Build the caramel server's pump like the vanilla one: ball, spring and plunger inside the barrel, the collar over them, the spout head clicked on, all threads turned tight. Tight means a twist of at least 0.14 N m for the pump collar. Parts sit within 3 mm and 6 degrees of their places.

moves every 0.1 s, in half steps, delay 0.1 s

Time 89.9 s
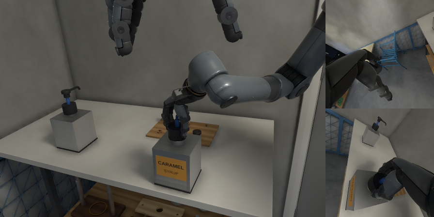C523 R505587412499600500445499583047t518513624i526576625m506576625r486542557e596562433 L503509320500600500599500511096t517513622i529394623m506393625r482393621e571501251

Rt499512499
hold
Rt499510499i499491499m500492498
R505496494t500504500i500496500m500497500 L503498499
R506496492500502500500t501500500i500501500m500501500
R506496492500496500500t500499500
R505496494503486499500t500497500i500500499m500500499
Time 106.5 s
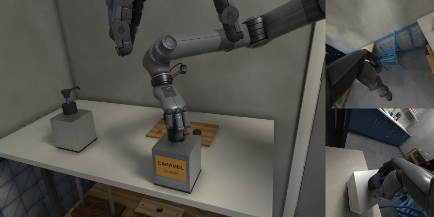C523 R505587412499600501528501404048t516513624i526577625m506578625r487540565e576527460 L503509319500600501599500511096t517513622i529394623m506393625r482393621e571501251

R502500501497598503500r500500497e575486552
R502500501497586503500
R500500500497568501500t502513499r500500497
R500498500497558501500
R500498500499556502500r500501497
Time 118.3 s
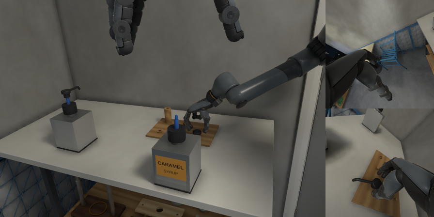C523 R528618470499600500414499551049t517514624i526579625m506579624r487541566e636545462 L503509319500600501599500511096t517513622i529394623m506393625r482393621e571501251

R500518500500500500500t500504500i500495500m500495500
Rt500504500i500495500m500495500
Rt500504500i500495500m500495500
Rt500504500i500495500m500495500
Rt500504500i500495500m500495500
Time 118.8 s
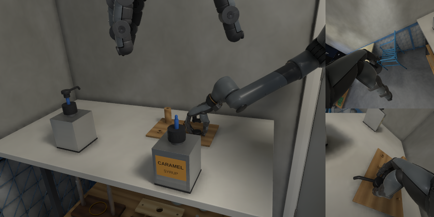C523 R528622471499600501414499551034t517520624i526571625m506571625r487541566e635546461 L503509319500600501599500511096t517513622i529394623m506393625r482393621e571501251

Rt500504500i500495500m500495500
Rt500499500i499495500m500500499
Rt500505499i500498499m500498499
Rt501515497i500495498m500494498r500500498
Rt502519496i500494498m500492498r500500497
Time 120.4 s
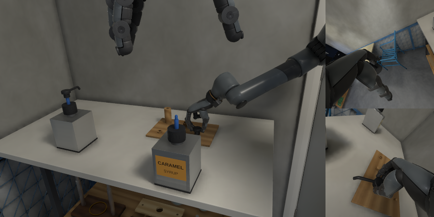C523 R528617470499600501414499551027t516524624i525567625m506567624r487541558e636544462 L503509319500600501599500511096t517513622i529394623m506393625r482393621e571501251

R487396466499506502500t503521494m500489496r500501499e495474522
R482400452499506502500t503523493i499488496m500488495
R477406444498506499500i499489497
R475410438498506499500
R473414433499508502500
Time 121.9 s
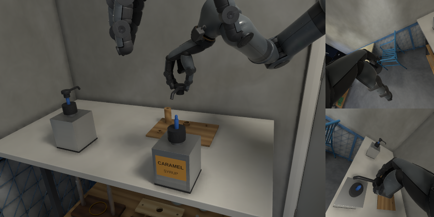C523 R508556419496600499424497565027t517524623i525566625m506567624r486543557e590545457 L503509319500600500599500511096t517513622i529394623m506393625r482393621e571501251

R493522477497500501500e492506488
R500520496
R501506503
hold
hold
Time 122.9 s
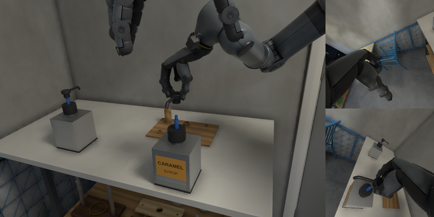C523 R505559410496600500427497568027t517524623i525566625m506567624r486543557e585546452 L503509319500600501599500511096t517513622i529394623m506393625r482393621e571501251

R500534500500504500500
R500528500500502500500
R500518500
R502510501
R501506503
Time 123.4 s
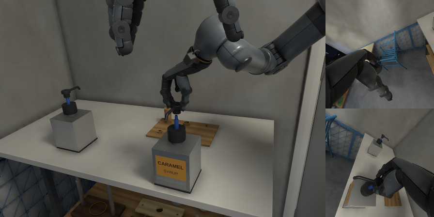C523 R505567410496600501429497570027t517524623i525566625m506567624r486543557e587548451 L503509319500600501599500511096t517513622i529394623m506393625r482393621e571501251

R500506504
R498508504
R498508504
R500506500
R501504498
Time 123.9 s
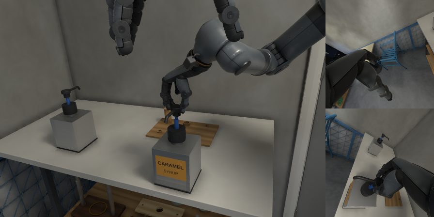C523 R505569411496600500429497570027t517524623i525566625m506567624r486543557e588548452 L503509319500600501599500511096t517513622i529394623m506393625r482393621e571501251

R502502496
hold
hold
hold
R500508500t504534487i499483494m500482492
R499518502t505542482i498478492m500478490
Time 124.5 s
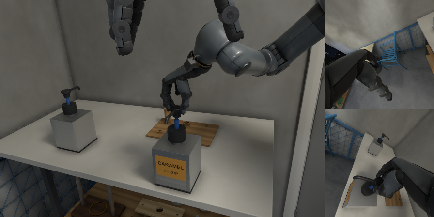C523 R505569411496600501429497570027t517524623i525566625m506567624r486543557e589548452 L503509319500600501599500511096t517513622i529394623m506393625r482393621e571501251

R500524500t506543481m500478489
R502530501t506544480i498477491m500477489
R502532501
R501536503m500478490
hold
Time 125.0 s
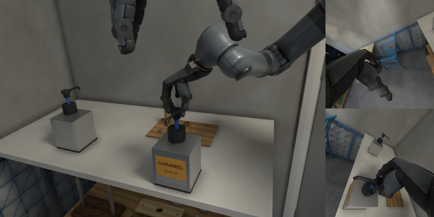C523 R505571411494600501429496570025t517525623i525566624m506567624r486543557e590549452 L504509319500600501599500511096t517513622i529394623m506393625r482393621e571501251

R499534502
hold
hold
hold
R502514501t504535487i499482494m500483494
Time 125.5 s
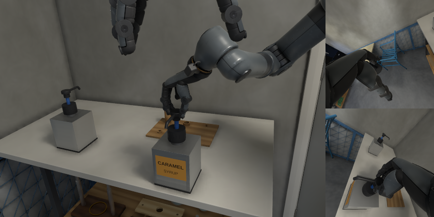C523 R505573411495600501429496570025t517524623i525566624m506567624r486543557e590549451 L504509319500600501599500511096t517513622i529394623m506393625r482393621e571501251

R502504501t501512497i499494498m500494498e498496504
R500504500t500499500i500501500m500500499
Rt500499500i500501500m500501500
R501502498t500499500i500502500m500501500
Rt500499500i500502500m500502500
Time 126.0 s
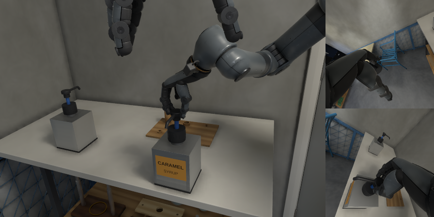C523 R505572411496600501429497570030t516522623i525568624m506568623r486543557e589548452 L503509319500600501599500511096t517513622i529394623m506393625r482393621e571501251

Rt500495500i501505500m500505500r500499502
R500498500500502500500t501489500i501512500m500513501r500499505
R500476500t501487500i501516500m500517501r500499505
R504450502t500486500i502516500m500517500r500499506
R514424502m500509500r500499505
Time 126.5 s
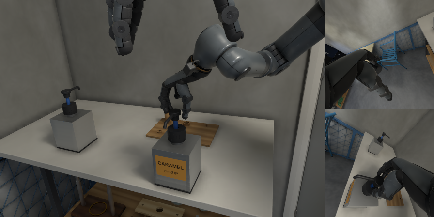C523 R505571411496600501430497571052t517512624i527580625m506581625r487541561e588548451 L503509319500600501599500511096t517513622i529394623m506393625r482393621e571501251

R528412502r500499504e480474515
R539418500500498500500e476422562
R549436503r500500501e483388585
R541470506e498414563
R527500503e507458532
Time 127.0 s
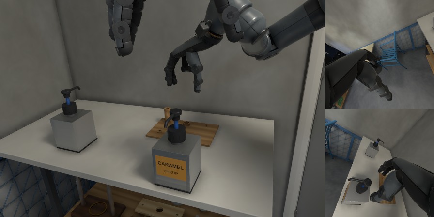C523 R513551411495600501429496570071t516503624i527590625m506590625r487540566e584534462 L503509319500600501599500511096t517513622i529394623m506393625r482393621e571501251

R513510500e508486512
hold
hold
hold
hold
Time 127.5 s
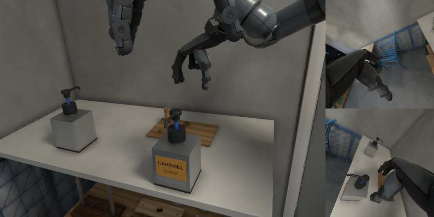C523 R516551411496600501429497571071t516503624i527590625m506590625r487540566e585529466 L503509319500600501599500511096t517513622i529394623m506393625r482393621e571501251

hold
hold
hold
hold
hold
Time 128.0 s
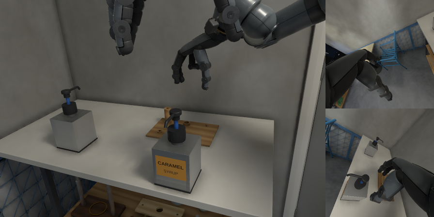C523 R516551411496600501429497571071t516503624i527590625m506590625r487540566e585529466 L503509319500600501599500511096t517513622i529394623m506393625r482393621e571501251

hold
hold
hold
hold
hold
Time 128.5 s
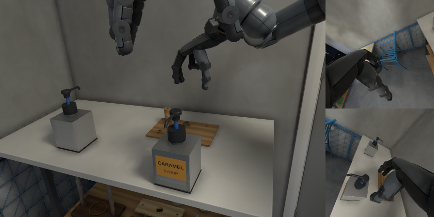C523 R516551411496600501429497571071t516503624i527590625m506590625r487540566e585529466 L503509319500600501599500511096t517513622i529394623m506393625r482393621e571501251

done
